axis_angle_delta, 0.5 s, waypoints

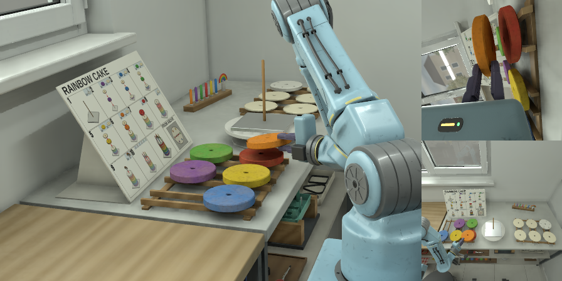R 339 -408 76, 89 -44 -11, -9 7 -99, 17. Base. Camera -27 976 570, 35 -88 -31, -93 -35 -5

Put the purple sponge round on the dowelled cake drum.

position: 0.0 0.0 -2.2; rotation: -0.62 -0.69 -0.37 0.1; gripper: 1.7
